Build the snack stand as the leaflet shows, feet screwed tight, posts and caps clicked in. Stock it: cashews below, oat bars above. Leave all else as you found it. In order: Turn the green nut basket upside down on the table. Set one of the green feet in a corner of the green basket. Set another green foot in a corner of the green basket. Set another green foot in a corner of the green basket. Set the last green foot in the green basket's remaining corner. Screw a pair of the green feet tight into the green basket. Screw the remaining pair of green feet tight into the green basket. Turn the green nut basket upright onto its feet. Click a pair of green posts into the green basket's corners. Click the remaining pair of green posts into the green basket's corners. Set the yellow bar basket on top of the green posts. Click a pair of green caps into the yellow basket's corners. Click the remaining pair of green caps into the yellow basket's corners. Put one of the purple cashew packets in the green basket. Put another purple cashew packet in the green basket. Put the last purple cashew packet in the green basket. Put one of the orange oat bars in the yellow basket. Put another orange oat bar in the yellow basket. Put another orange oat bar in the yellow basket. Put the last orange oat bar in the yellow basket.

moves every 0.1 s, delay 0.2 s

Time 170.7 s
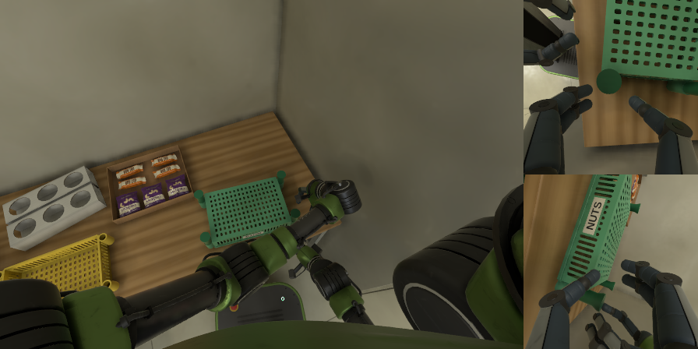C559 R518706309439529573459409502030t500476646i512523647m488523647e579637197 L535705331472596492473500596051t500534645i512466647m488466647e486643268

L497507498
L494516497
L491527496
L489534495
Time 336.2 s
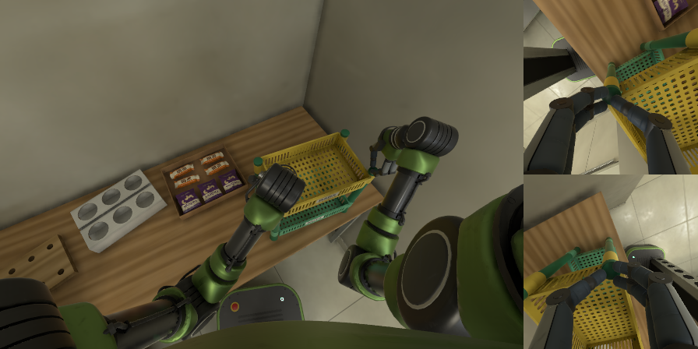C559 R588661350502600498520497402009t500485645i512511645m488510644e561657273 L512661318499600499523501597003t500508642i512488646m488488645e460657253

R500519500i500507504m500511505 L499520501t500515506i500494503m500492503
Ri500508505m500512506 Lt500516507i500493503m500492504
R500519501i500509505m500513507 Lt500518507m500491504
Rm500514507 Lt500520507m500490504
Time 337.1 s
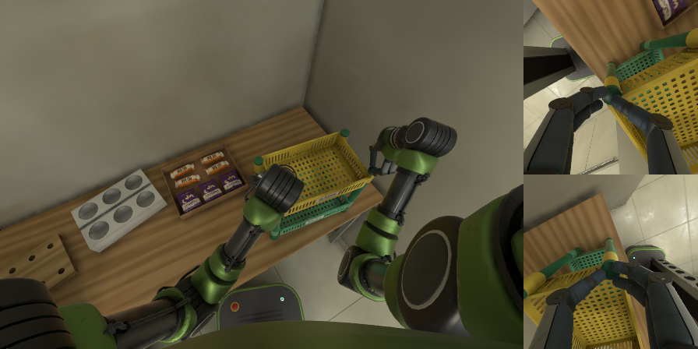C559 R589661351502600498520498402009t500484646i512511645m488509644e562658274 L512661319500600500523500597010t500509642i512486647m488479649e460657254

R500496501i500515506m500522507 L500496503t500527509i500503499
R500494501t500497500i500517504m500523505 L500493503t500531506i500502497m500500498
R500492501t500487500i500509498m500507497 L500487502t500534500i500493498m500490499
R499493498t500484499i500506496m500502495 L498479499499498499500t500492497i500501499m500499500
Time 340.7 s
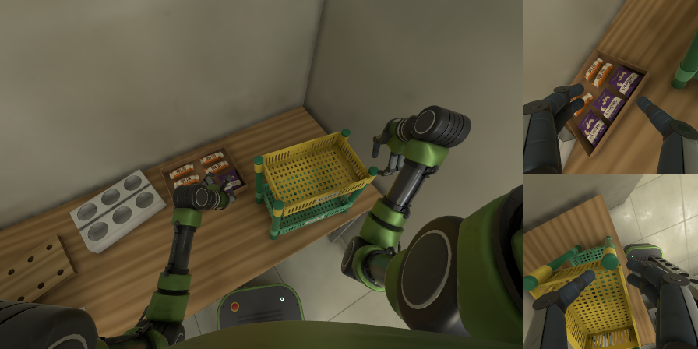C559 R588653348501600497520497402044t500469646i512530646m488530647e564656276 L459701353488572569585543470074t500546646i512455646m488455647e443660234

R499497499 L470525519484453475500
L468526521485454475500
L467528521487457476500
L469530520489462479500
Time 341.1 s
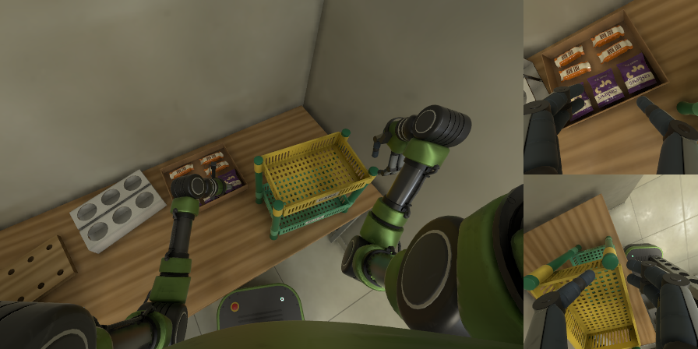C559 R588653349501600497520497402044t500469646i512530646m488530647e564656277 L449709358480587546598515514074t500546646i512455646m488455647e443659244

L478530513493474486500
L488527507
L495518501499494497500
hold
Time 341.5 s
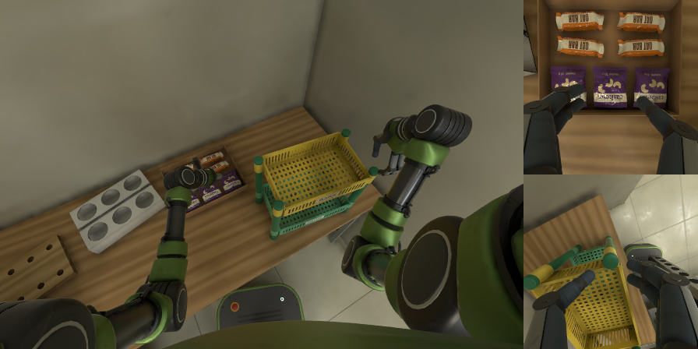C559 R588653348501600497520497402044t500469646i512530646m488530647e564656276 L442719363484594530589501545074t500546646i512455646m488455647e442658252

L499503499
hold
hold
hold
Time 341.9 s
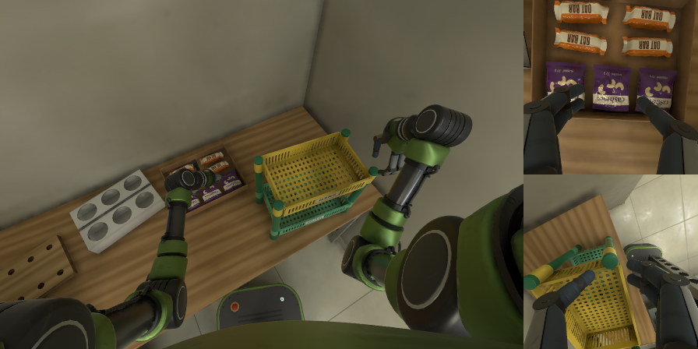C559 R588653348501600497520497402044t500469646i512530646m488530647e564656276 L441722363484594530588500547074t500546646i512455646m488455647e442658253

hold
L500499499
L501499499
hold
L501499500
hold
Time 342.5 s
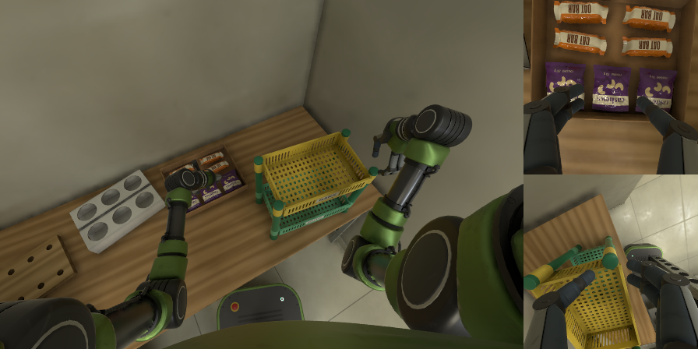C559 R588653348501600497520497402044t500469646i512530646m488530647e564656276 L441722363484594530588500547074t500546646i512455646m488455647e442658253

hold
hold
L499507500
L498515502500499500500
L497526505
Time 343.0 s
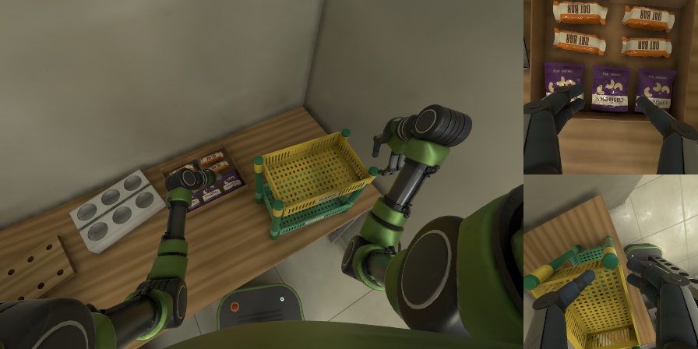C559 R588653348501600497520497402044t500469646i512530646m488530647e564656276 L441722364484594530588500547074t500546646i512455646m488455647e442658253

L497533507
L497536506500499501500
L498535504
L499530501
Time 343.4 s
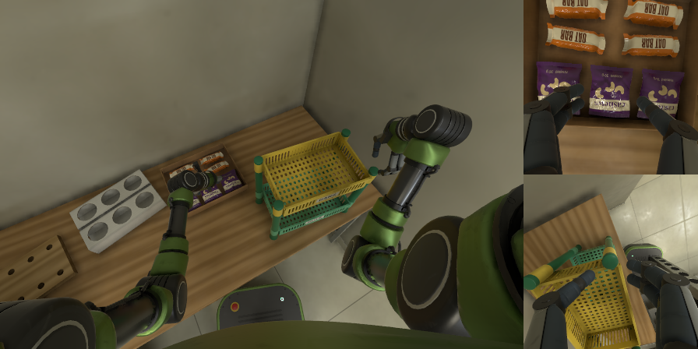C559 R588653348501600497520497402044t500469646i512530646m488530647e564656276 L441730366484594530588500548074t500546646i512455646m488455647e441657257

L500523499
L500514498
hold
Lm500501500
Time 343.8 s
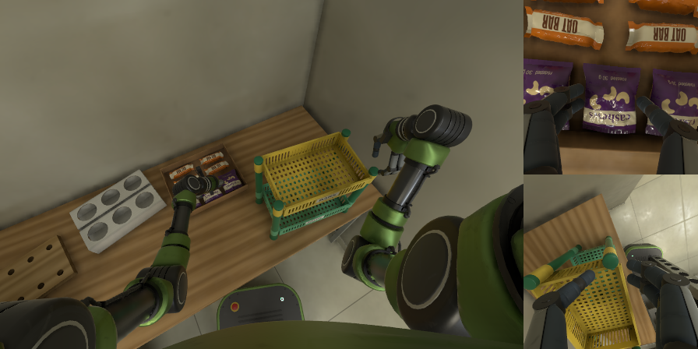C559 R588653348501600497520497402044t500469646i512530646m488530647e564656276 L441739366483594530588501548075t500546646i512455646m488454647e441656260

Lt500496500i500504500m500504500
Lt500488500i500512500m500512500
Li500512500
L500501499t500488500i500512500m500512500
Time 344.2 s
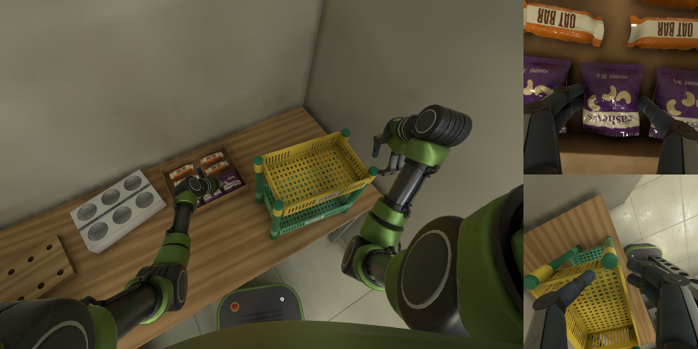C559 R588653348501600497520497402044t500469646i512530646m488530647e564656277 L440740366482594530588501548072t500544646i512456646m488455647e441656261

Lt500488500i500512500m500512500
Lt500488500i500512500m500512500
Lt500494500i500510500m500512500
Lt500494500i500506500m500512500
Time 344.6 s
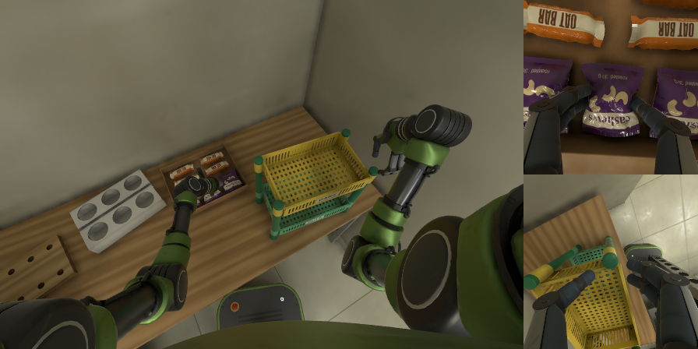C559 R588653349501600497520497402044t500469646i512530646m488530647e564656277 L440740366482594529588501548050t500531646i512469647m488460647e441656261

Lt500495499i500506499m500512499
Lm500512499
Lm500513499
Lt500496499i500503499m500502499
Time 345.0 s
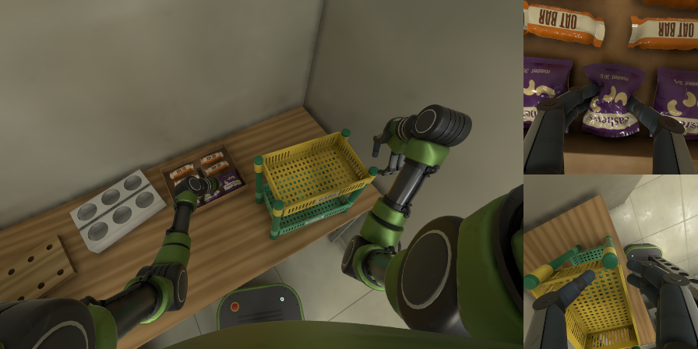C559 R588653349501600497520497402044t500469646i512530646m488530647e564656277 L440740367482594529588502548040t500527646i512474647m488465647e441656261

Lt500493498i500505499m500504499
Lt500492498
L500500499i500505499
L500496499
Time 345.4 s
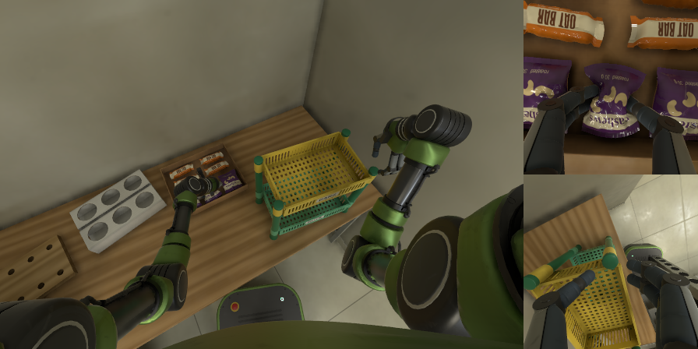C559 R588653349501600497520497402044t500469646i512530646m488530647e564656277 L440740366482594529588501548035t500523645i512475647m488466646e441656261

L500489499i500505499m500505500
L500479499
L500472499t500498500i500504499m500502500
L500472498
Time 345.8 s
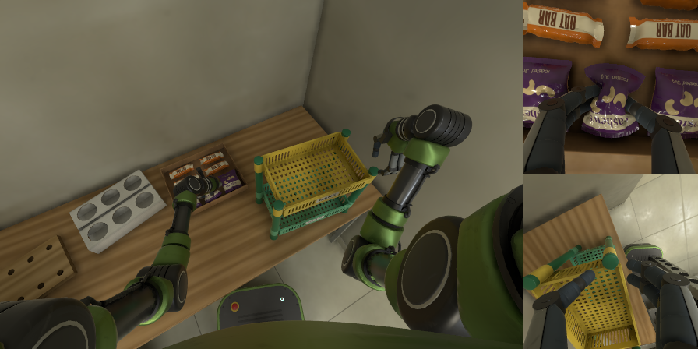C559 R588653348501600497520496402044t500469646i512530646m488530647e564656276 L441738366483594530588501548031t500521645i512477647m488469646e441656260

L500476499
L499485499m500502500
L499492499
hold
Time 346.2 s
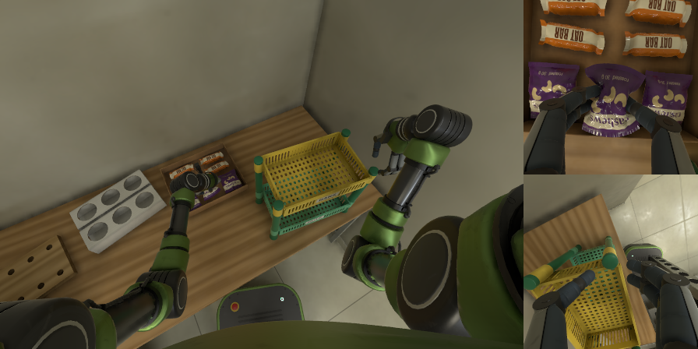C559 R588653348501600497520497402044t500469646i512530646m488530647e564656277 L441730366483594530588501548032t500522645i512477647m488469646e441657257

Lt500497499
hold
hold
hold
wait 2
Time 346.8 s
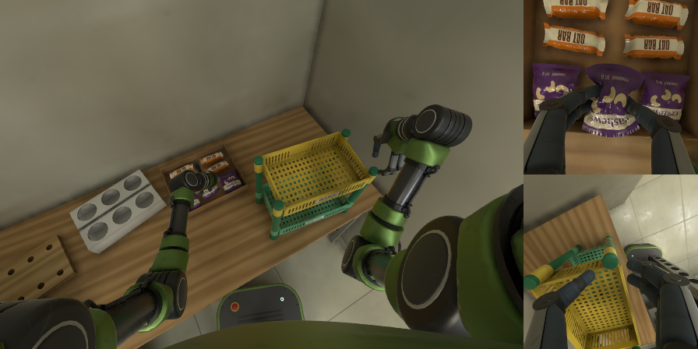C559 R588653348501600497520497402044t500469646i512530646m488530647e564656276 L440729366483594530588501548031t500521645i512477646m488469647e441657257

hold
R505498498503493493500 L500492496500507507500
R511496498505485486500 L501485492500516514500
R518494496508475477500 L502478487500526524500
R523493495509468470500 L504474483500534530500
R527493494509463465500 L505474482500540533500
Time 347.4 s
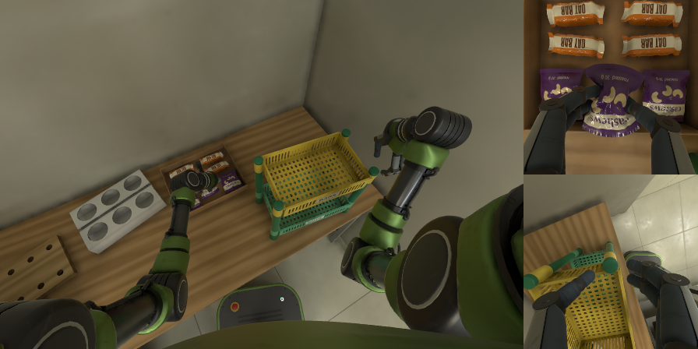C559 R591652348513599502532498405044t500469646i512530646m488530647e563656274 L441726364476591533593512536031t500521645i512477646m488469647e442658254

R529493494508461463500 L505477481500543533500
R529493495506461462500 L506481482500545532500
R528493495504461462500 L507486483500546531500
R526493495501461461500 L509490483500547530500
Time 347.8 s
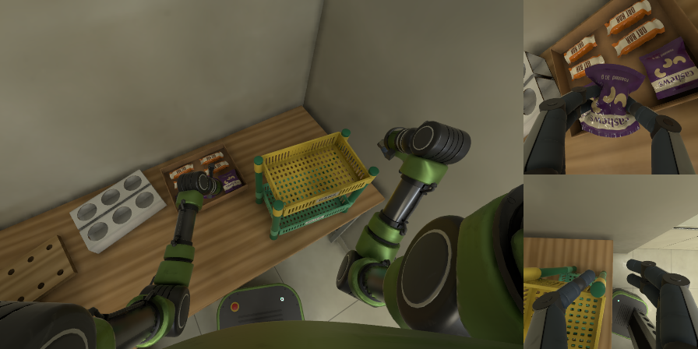C559 R601650347545586524565486425044t500469646i512530646m488530647e559659265 L442718360462579548589546493031t500521645i512477646m488469647e444659248

R524493495499460461500 L510493484500547530500
R522493495498460461500 L510496483500548529500
R519493496496459462500 L511497482499548528500
R515494496494459463500 L512499481498549528500
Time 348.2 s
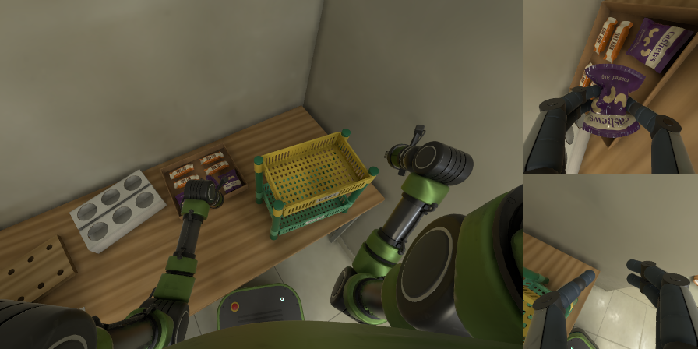C559 R610647347561563548579455458044t500469646i512530646m488530647e555660256 L445715355468567567554571454031t500521645i512477646m488469647e444660240

R512495497493458464500 L513501480498549527500
R508497497492458465500 L514502480497549527500t500497499
R505498496491458466500 L515503479496548527500t500496499i500504499m500503499
R502500495490457466500 L516503477496548528500
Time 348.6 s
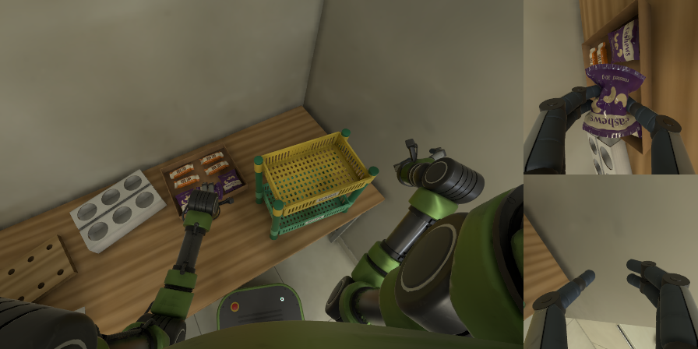C559 R615645347554542572565424496044t500469646i512530646m488530647e552660252 L450715350488562577500578437031t500521645i512477646m488469647e443660233

R499501494489457467500 L517503476495548529500t500495499i500505499m500504499
R495503494488456468500 L518503475495548529500
R492504493487456469500 L519503474494547529500
R489507492487455470500 L520504473493546530500
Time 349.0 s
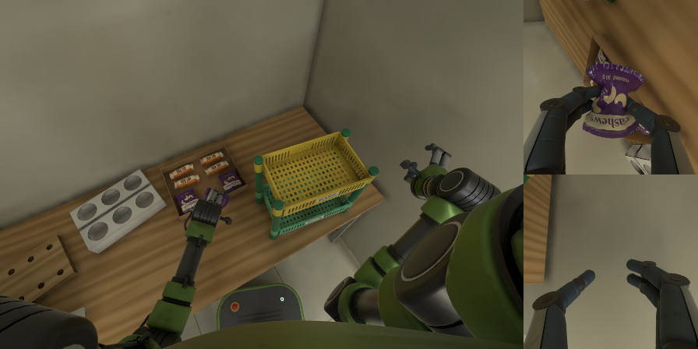C559 R614645346530536589527408528044t500469646i512530646m488530647e552660253 L456716343509566575445566448028t500519645i512479646m488471646e441659226

R487509490486455471500 L520503472492546531500t500496499i500504499m500503500
R485511489486454472500 L522503471492546532500
R483513487485454473500 L523502469491545532500
R481515485485453474500 L524502468491544533500t500498500i500503500m500501500
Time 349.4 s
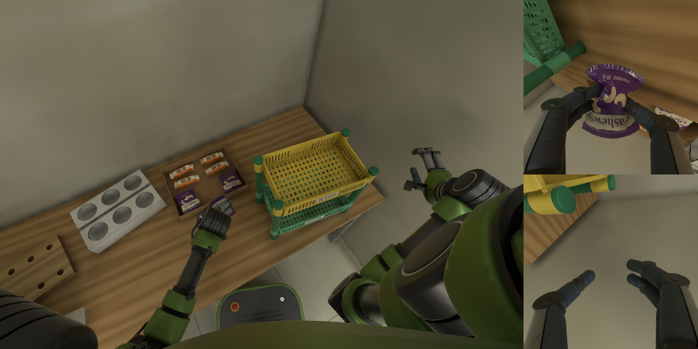C559 R610648344498544590478412543044t500469646i512530646m488530647e556660256 L463718334520577560409537483026t500518645i512480646m488471646e438659223

R478517483485453474500 L525501467491543533500
R476519482485453474500 L526501466490543534500t500499500i500502500
R474521480486453474500 L527501465490542535500
R472523478486453475500 L528501465490541537500
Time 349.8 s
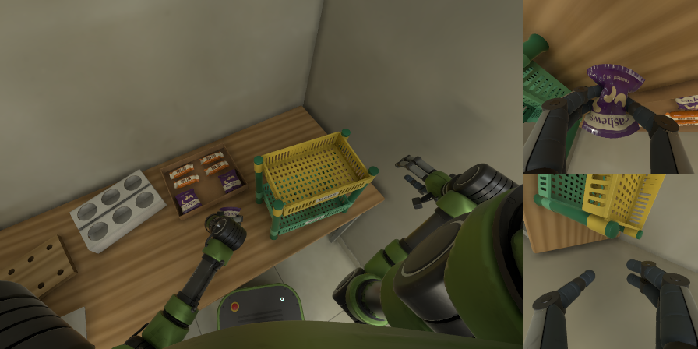C559 R603654339470562572435432532044t500469646i512530646m488530647e557659257 L471719323514590542404502528027t500519645i512479647m488471646e434658222

R469524476486453475500 L529500464491540537500t500499500
R466525475486453475500 L530500464491540538500
R463526474487453474500 L531499464491539538500
R457527473487453473500 L532499464492539539500
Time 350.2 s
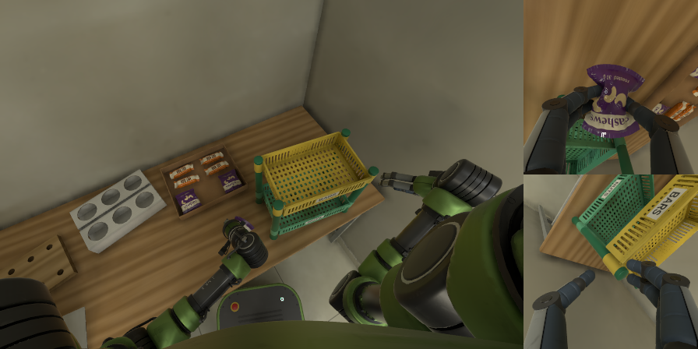C559 R593662331461582542410457499044t500469646i512530646m488530647e554660254 L480719312491595530432472568028t500520646i512479647m488471646e433659227

R452527472488453473500 L534499464493538539500
R445527472490455472500 L534499466493537540500
R440526472491458472500 L534499468494536539500
R442523474494463474500 L535499470496536540500
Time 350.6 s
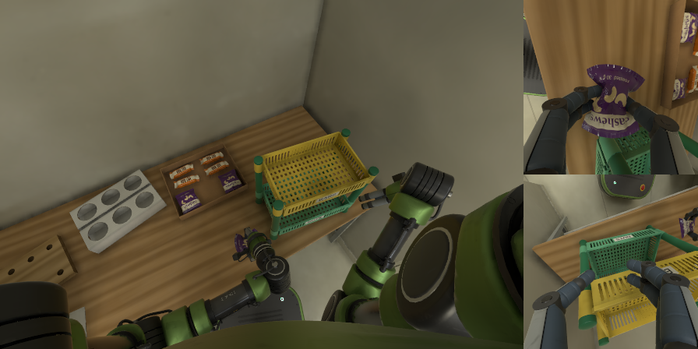C559 R579672322474596512412481456044t500469646i512530646m488530647e547659240 L490719301463587532482460590028t500520646i512479647m488471646e437659233

R448519478495469478500 L536499473497537540500
R464512485497479485500 L538499478499538540500
L539500484500538539500
L541502493503539538500
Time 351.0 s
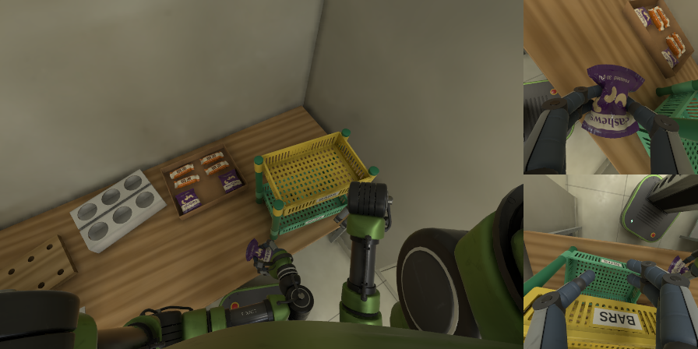C559 R563679315498600500431499428044t500469646i512530646m488530647e553655222 L501718293444567548536468587028t500520646i512479647m488471646e446660237

L541504501505540537500m500501500
L538506509507537532500
L532506513507532525500
L522505512505522516500m500501500
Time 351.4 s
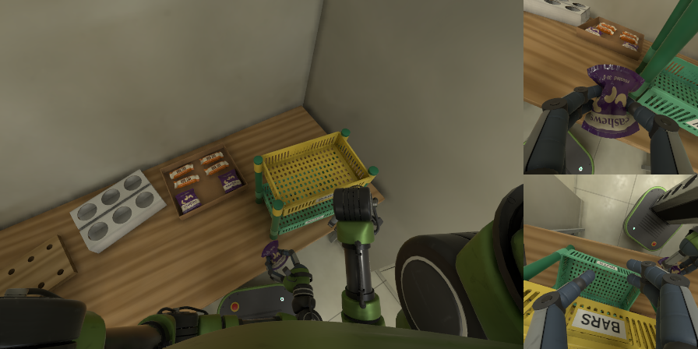C559 R561679314501600500434500425044t500469646i512530646m488530647e554654221 L514719293447541574578490561028t500520646i512479647m488471647e452659237

hold
hold
Lm500501500
hold
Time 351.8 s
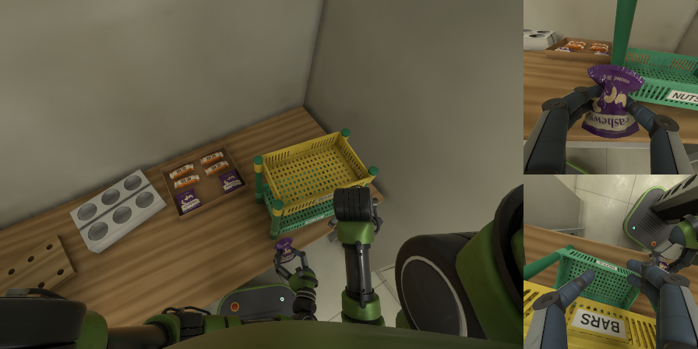C559 R561679314500600500434500425044t500469646i512530646m488530647e554654221 L520720297457531585589499545028t500520646i512479647m488471647e454659237

hold
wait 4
R499496499e500495498 L499495499e499496500
R499488499e500488498 L499488499e499488500
R499478499e500479499 L499478499e498480500
